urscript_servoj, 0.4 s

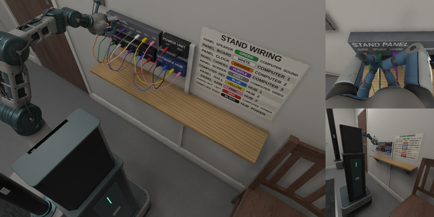R joints 8 73 16 88 9 23 138, 272 -621 1046, -1 -80 -59, -70 43 -57, 9, tips 0 -14 158, 21 0 125, 0 14 160, -14 0 160. Torso joints 483. Base. Camera -528 68 1693, 35 -50 -80, -82 -57 0
servoj([0.1413, 1.2694, 0.2810, 1.5379, 0.1548, 0.3937, 2.4026])
rq_move(240)
set_thumb([0.000, -0.014, 0.158])
set_index([0.021, 0.000, 0.125])
set_middle([0.000, 0.014, 0.160])
set_ring([-0.014, 0.000, 0.160])
set_torso([0.483])
set_base([0.000, 0.000, 0.0000])

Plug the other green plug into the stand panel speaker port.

servoj([0.1740, 1.2444, 0.3160, 1.4962, 0.1497, 0.3917, 2.4004])
rq_move(255)
set_thumb([0.000, -0.014, 0.157])
set_middle([0.000, 0.004, 0.156])
set_ring([-0.003, 0.000, 0.154])
